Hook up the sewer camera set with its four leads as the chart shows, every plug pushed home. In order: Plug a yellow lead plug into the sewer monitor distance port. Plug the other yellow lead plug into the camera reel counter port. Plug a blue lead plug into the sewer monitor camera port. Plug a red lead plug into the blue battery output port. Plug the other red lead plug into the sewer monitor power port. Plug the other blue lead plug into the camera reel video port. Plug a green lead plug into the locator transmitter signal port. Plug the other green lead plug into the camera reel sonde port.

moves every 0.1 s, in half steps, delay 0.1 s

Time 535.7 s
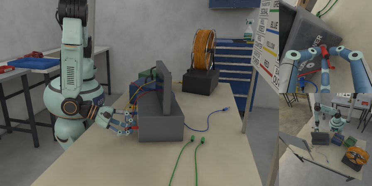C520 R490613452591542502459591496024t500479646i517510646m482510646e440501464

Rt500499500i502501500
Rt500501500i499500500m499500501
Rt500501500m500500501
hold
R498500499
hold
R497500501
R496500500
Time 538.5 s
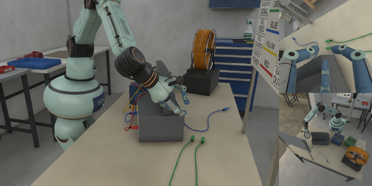C520 R539582430570569520440571464032t500476647i521512646m479512646e461488482

R597500537500490504500
R589502556502490505500
R584502568503490503500
R576506576503492503500
R568508579503492503500
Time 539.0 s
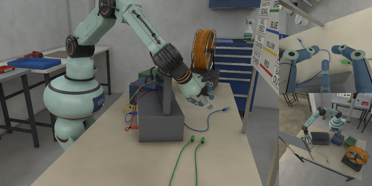C520 R564582444564571528441569459032t500476647i521512646m479512646e475496485

R564510584504492502500
R559514586504494502500
R554522586504494502500
R553528590504494500500
R549534588505496498500
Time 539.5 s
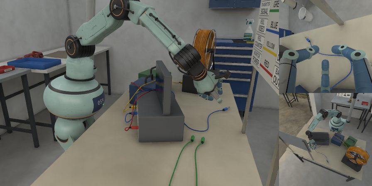C520 R581587468560572534442569457032t500476647i521512646m479512646e485497494

R546538587505496498500
R543544588505496498500
R541546587508496497500
R541548587
R540550584506498496500
